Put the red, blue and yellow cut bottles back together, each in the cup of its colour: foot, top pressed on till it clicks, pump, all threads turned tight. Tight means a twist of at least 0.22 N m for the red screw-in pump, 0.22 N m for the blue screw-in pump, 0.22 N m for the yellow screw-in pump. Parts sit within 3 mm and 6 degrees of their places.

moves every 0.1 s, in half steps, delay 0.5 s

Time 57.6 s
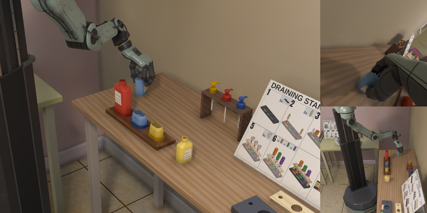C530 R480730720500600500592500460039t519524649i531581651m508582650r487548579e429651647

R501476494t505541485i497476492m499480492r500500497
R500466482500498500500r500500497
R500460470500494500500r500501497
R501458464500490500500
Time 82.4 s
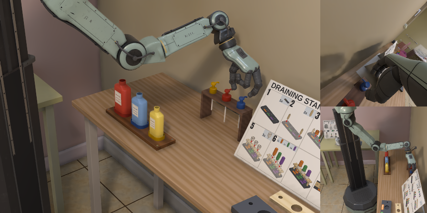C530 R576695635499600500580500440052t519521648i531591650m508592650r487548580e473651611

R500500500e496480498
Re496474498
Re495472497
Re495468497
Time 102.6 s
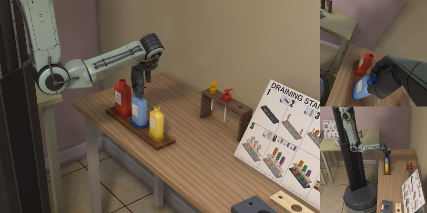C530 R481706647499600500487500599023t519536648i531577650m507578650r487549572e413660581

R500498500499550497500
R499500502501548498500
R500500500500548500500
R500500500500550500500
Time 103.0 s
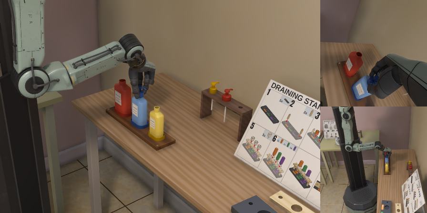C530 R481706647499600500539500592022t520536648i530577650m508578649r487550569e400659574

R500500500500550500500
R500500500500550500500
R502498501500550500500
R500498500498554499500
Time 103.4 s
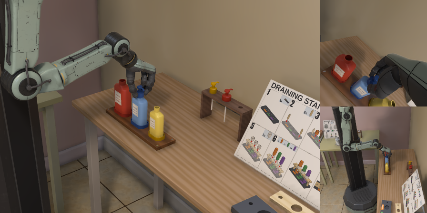C530 R481706647500600500572500570022t520536648i530577650m508577649r487552567e396658568

R500500500498558499500
R500500500500560500500
R500500500499558502500
R500500500499552502500
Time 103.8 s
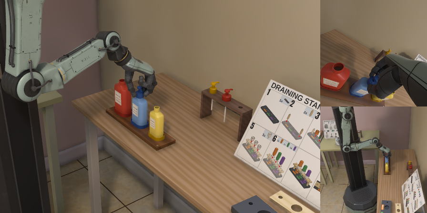C530 R481706646500600500593500538022t520536648i530577650m508577649r487552567e399658565

R500500500500534500500
R500500500498514499500
hold
R500500500499500502500
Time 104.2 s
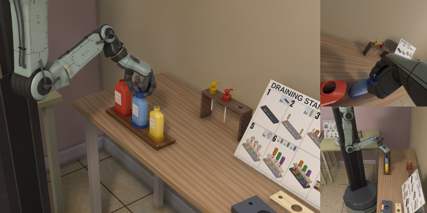C530 R481706646501600501600499495022t520536648i530577650m508578649r487552567e406659570

hold
Rt501521494m500489496
Rt500509498i499495499m500495499
Rt500499500i500501500m499500500
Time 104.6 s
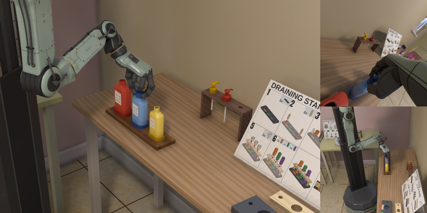C530 R481706646501600500595499469022t520536648i530577650m508578649r487552567e410660576

Rm500501500
Ri500501500
Rt500500499i500501500m500501500
Rt500499500i500502500m500502500
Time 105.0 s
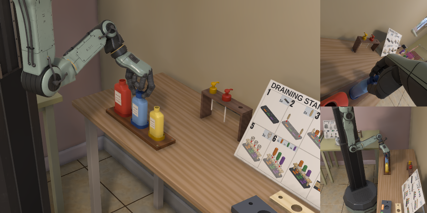C530 R481706646500600500595500469022t520536648i530577650m508578650r487552567e410660577

Rt500494500i500506500m500506499r500499502
Rt500490500i500509500m500509499r500498506
Rt500489500i500511500m500510500r500499506
Rt500491500i500509500m500508500r500499507
Ri500505500r500499506
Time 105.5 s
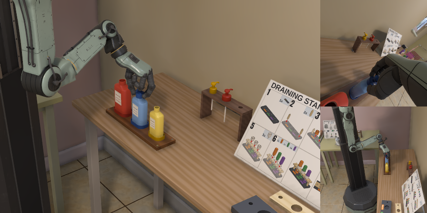C530 R481706646500600500595500469027t520533648i531580650m508580650r487552567e410660577

Rt500497500r500498505
hold
hold
R500500500500486500500r500500501
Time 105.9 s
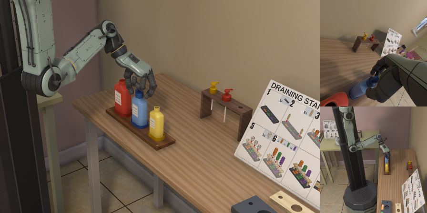C530 R481706646500600500595500469048t519523648i531590650m508590650r487550573e410660577

R500500500500466500500
R498500499500450500500
R499500497500442500500
R501500498500438500500
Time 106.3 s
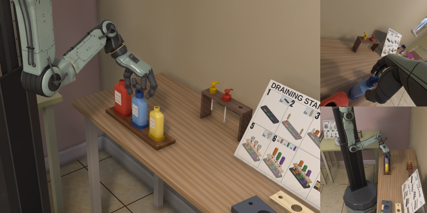C530 R481706646500600500595500469055t519519648i531593650m508593649r487548579e410660577

R500500500503442499500
R499498502503448499500
R500500500500450500500
R500500500500450500500
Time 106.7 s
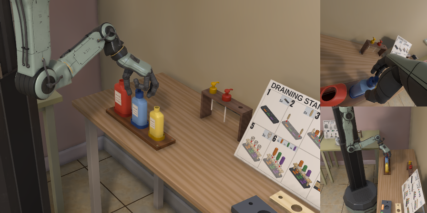C530 R481706646500600499600500497055t519519648i531593650m508593649r487548580e407660572

R500500500503450499500
R500500500503452499500
R500500500500452500500
R500500500500452500500
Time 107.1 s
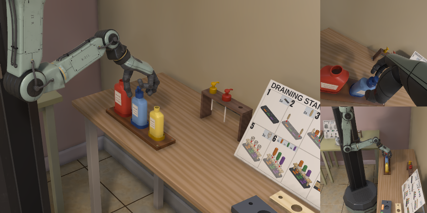C530 R481706647500600500592500539055t519519648i531593650m508593649r487548580e400658566

R500500500500448500500
R500500500499446502500
R501500498499444502500
R501500498500440500500
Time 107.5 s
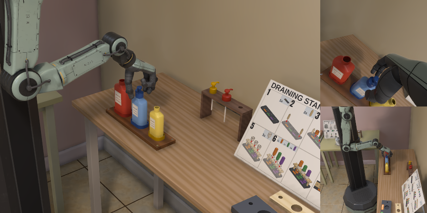C530 R481706647500600500571500571055t519519648i531593650m508593649r487548580e396658567

R500500500500432500500
R500500500499428502500
R500500500499436502500
R500500500499448502500
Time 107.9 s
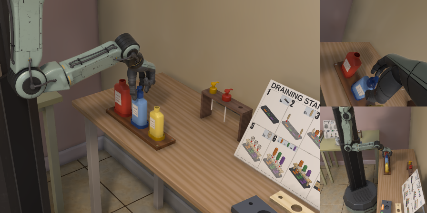C530 R481706647500600500537500593055t519519648i531593650m508593649r487548580e399659573

R500500500499468502500
hold
hold
Rt500501500i500499500m500499500
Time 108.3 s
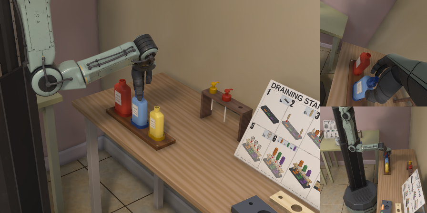C530 R481706647501600501487499599055t519519648i531593650m508593649r487548580e411660580

Rt500505500i500495500m500496500
hold
Rt500504500i500495500m500496500
Rt500504500i500495500m500496500
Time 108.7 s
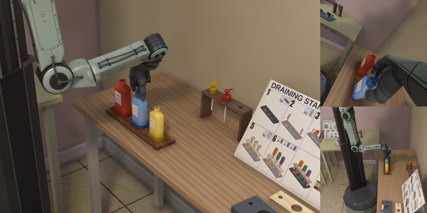C530 R481706647500600501468499595055t519519648i531593650m508593649r487548580e418660583

R498500499i500495500m500496500
Rt500503500i500495500m500496500
Rt500503500i500495500m500496500
Rt500504500i500495500m500496500
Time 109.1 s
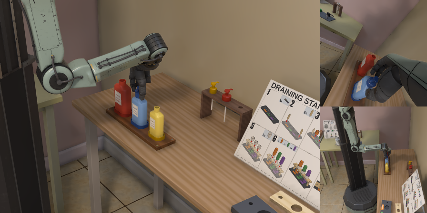C530 R481706647500600500468500595047t520523648i531589650m508589649r487548580e418660583

Rt500504500i500495500m500496500
Rt500504500i500495500m500496500
Rt500504500i500495500m500496500
Rt500504500i500495500m500496500
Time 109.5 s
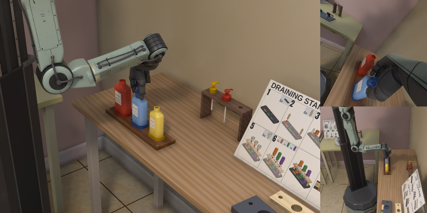C530 R481706647500600500468500595038t520526648i531583650m508585649r487548580e418660583

Rt500499500i500499500m500496500
Rt500503499i500498499m500499500
Rt501513497i499493498m500496498r500500498
Rt501520495i499491497m500494497r500500496
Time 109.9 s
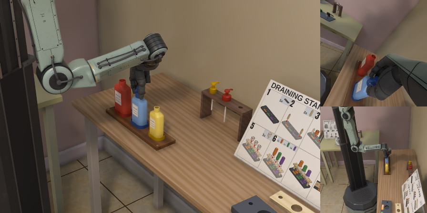C530 R481706647500600500468500595028t520531649i531577650m508579649r487548580e418660583

hold
R500500500500502500500i498491497m500493497r500500496
R500500500500520500500m500492497r500500497
R500500500500542500500t503517496r500500497
R500500500500558500500t504518495i499490497r500501497
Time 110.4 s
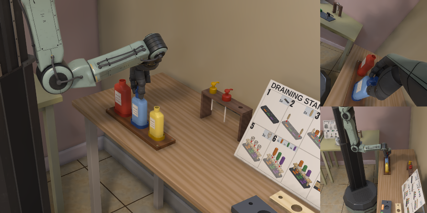C530 R481706647500600500468500595025t520532648i531575650m508577650r487548579e418660583

R498500499500568500500t504521494i498489497m499491497r500501497
R500500500499570497500t504524493i498488496m499489496r500501497
R500500500499564497500t504524493i498487496r500501497
R500500500501558498500
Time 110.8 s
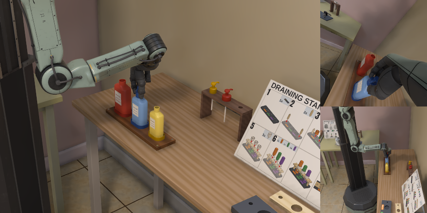C530 R481706647499600500479500598023t518533648i531574650m508577649r487549574e414660581

R503500499501554498500r500501498
R501500498501552498500
R500502500501550498500
R500502500500550500500
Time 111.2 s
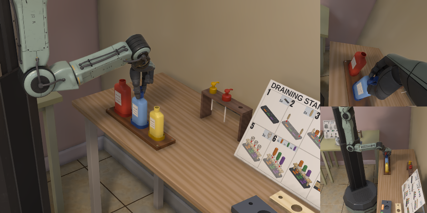C530 R481706647499600500523500597022t519534648i531574650m508577649r487550571e404660576

R500502500500550500500
R500502500498548499500
R500502500498550499500
R500502500500552500500
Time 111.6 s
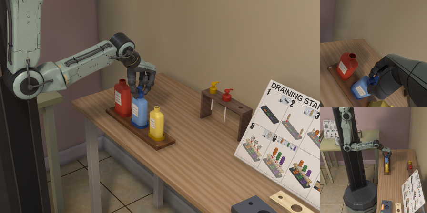C530 R481706646500600500561500579022t519534648i532573650m507577649r487551568e397659570

R500500500500552500500
R501500498500552500500
R500502500500558500500
R500502500500564500500
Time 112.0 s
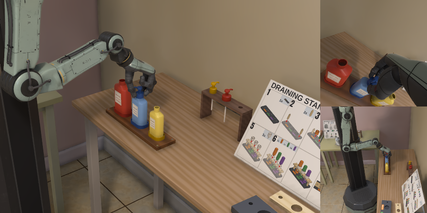C530 R481706646500600500586500551022t519534648i532573650m508577649r487551568e398658566

R500500500500558500500t505524493r500501500
R500500500497548501500
R500502500497540501500t508524492m500488495
R500502500499532502500
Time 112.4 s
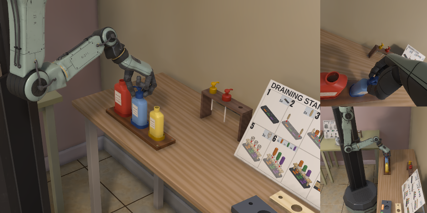C530 R481706646500600500599500514022t519534648i532573650m508577649r487551568e403659567

R501500498499526502500
R501500498500524500500t510525493i497489496
R500500500500520500500
R500500500500518500500t511525493
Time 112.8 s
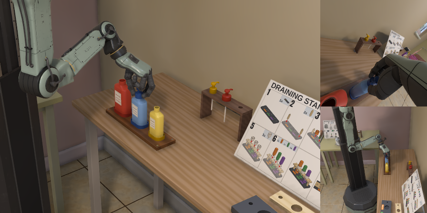C530 R481706646501600500596499471022t516534648i532572650m508577649r487552568e409660576

R500500500500516500500
R501500498499514502500
R501500498499512502500t513525492
R499500497500512500500
